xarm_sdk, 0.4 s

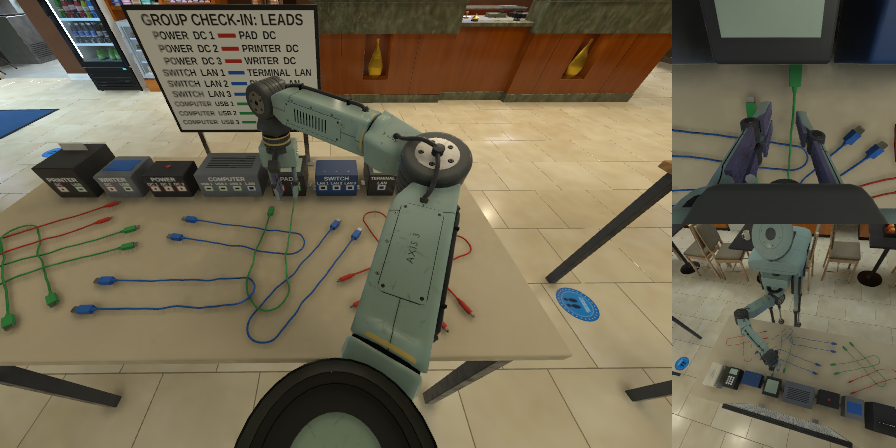R 772 136 873, 1 0 -100, 0 -100 0, 31. Base. Head 0 46. Camera 236 0 1293, 70 0 -72, 0 -100 0
arm.set_servo_cartesian([771.8, 136.5, 872.7, 179.8, -0.4, 0.1])
arm.set_gripper_position(219)
base.move(0.0, 0.0, 0.0)
head.move(-0.1, 45.9)

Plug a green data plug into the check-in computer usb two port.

arm.set_servo_cartesian([751.3, 189.7, 867.1, 179.8, -0.4, -2.8])
base.move(0.2, 0.0, 0.0)
head.move(0.0, 45.9)
